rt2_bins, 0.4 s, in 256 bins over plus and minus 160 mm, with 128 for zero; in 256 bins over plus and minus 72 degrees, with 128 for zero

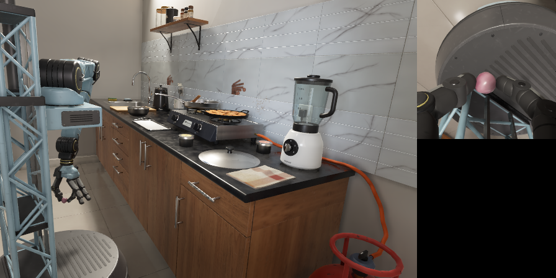R 108 220 502, -11 -9 -99, 65 -76 0, 24, tips 0 -25 176, 30 110 169, 0 22 178, -30 108 169. Base. Camera -248 -1168 1157, 68 69 -23, 72 -69 7

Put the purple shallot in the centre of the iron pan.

0 169 185 173 128 128 131 239 128 128 128 128 128 128 128 128 128 128 128 128 128 128 128
